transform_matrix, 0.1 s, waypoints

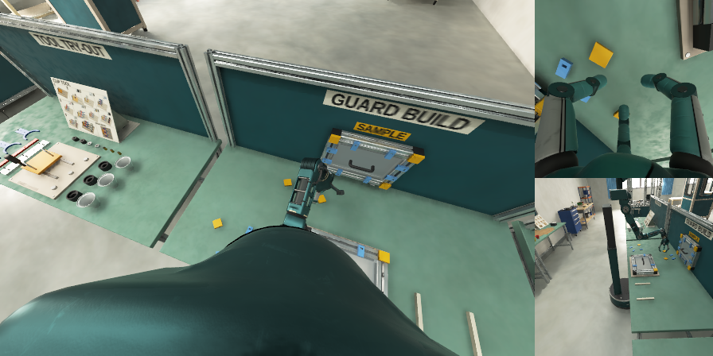R 518 -112 99, -1 1 -100, -50 87 1, 58, tips 0 -37 152, 33 19 152, -32 19 153. Base. Camera 97 16 842, 52 12 -85, 22 -97 0
matrix: -0.867 -0.498 -0.011 0.518 -0.498 0.867 0.010 -0.112 0.005 0.014 -1.000 0.099; gripper: 0.058; thumb: 0.000 -0.037 0.152; index: 0.033 0.019 0.152; middle: -0.032 0.019 0.153
base: 0.000 0.000 0.000

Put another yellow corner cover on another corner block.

matrix: -0.882 -0.471 -0.001 0.531 -0.471 0.882 0.005 -0.140 -0.002 0.004 -1.000 0.083; thumb: 0.000 -0.038 0.153; index: 0.032 0.018 0.152
